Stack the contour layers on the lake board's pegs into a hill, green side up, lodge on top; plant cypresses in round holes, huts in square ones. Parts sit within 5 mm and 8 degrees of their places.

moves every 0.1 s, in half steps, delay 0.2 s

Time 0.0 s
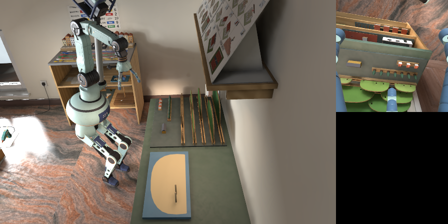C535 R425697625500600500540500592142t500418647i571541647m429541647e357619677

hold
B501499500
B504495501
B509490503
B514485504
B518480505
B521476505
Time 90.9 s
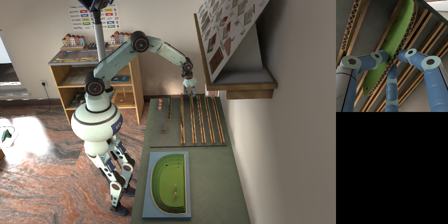C535 R534741647515598512599486495014t500485647i514508647m487508647e455630621

Rt500499499i495497499m506496499
Ri494496499m507496498
Ri495496499m506496499
Ri495497500
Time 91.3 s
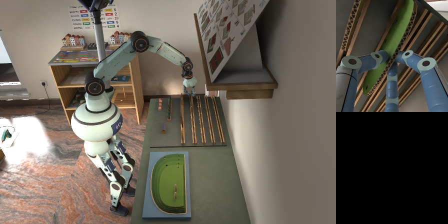C535 R534741647515598512599486495008t500484647i509506647m492505648e455630621

Rt500510496i488493492m513492492
Rt500520490i477486481m524486480
Rt500527483i469482469m532481468
Ri470483471
Rt500527483i469483471m531482470
Rt500526484
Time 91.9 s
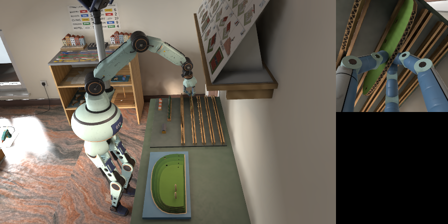C535 R534741647515598512599486495001t500486646i505503646m496503646e455630621

hold
R500498500
R500492500
R500482500
R496462500500500496500
R490442501499500490500
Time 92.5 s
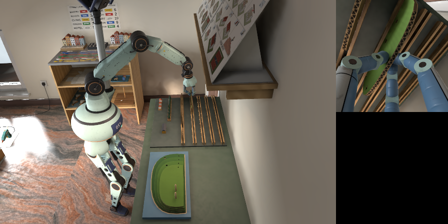C535 R534740647515598512599486495001t500486646i505503646m496503646e455629621

R482424499500502484500
R477418496502506480500
R475420483506510485500
R478430471513516494500
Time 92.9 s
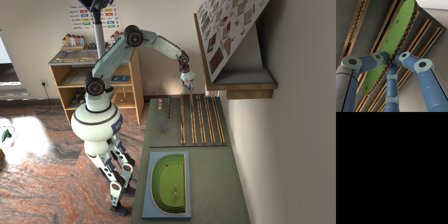C535 R532726647524596512597477493001t500486646i505503646m496503646e448620620

R483442455521522501500
R486454441524526507500
R486462429524528510500
R484468425523528509500
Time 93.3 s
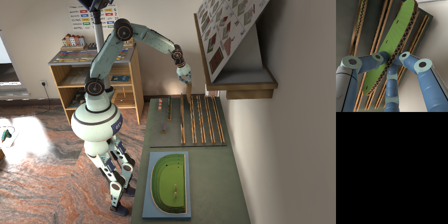C535 R527711639530593519594474477001t500486646i505503646m496503646e436609614

R483470418524528507500
R485474412525528505500
R484482409525526505500
R483488406524526507500
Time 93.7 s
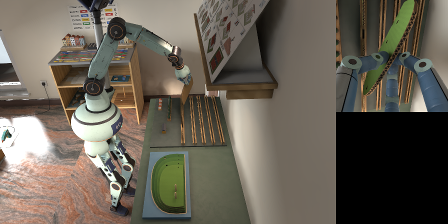C535 R524704622531590530587486453001t500486646i505503646m496503646e429604604

R485490407524526507500
R483494406523526504500
R481498403524528503500
R481502403524528503500
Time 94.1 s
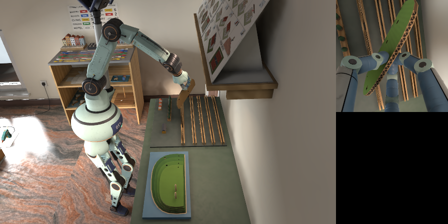C535 R520701602534585540576500435001t500486646i505503646m496503646e426603595

R482506405524526503500
R480508404525528501500
R479510406525528501500
R478512408526526499500
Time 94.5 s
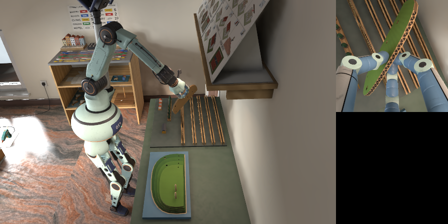C535 R516701581542577548561515422001t500486646i505503646m496503646e425604585

R478516408526526499500
R478516408524528498500
R477518410524528498500
R476518411524526498500
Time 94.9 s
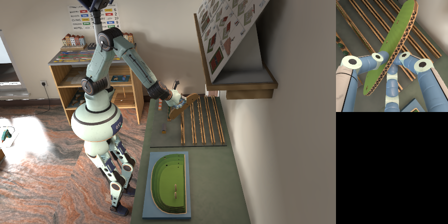C535 R511704560553567552544531416001t500486646i505503646m496503646e425608574

R477518412525526496500
R476520411525528496500
R475522413525528496500
R475522413525528496500
